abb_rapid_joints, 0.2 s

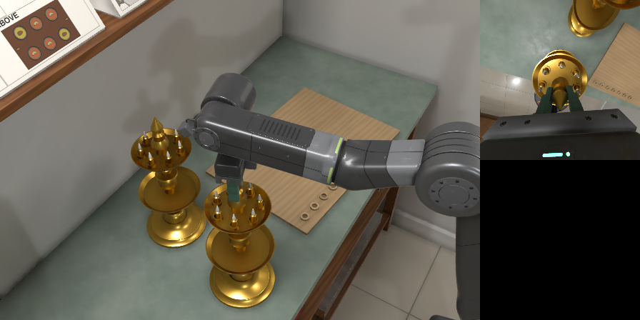R joints 1 32 53 0 95 -10, 610 -75 1136, 0 0 -100, 15 -99 0, 27. Torso joints 411. Base. Camera 345 550 1912, 26 -65 -72, -94 -34 -4
MoveAbsJ [1.1,32.2,53.3,0.1,94.5,-9.6], vmax, fine, tool0;
g_MoveTo 27.2;
Set_torso [411.2];
Set_base [0.0,0.0,0.0];

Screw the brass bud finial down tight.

MoveAbsJ [1.1,32.1,53.6,0.1,94.4,18.4], vmax, fine, tool0;
g_MoveTo 0.4;
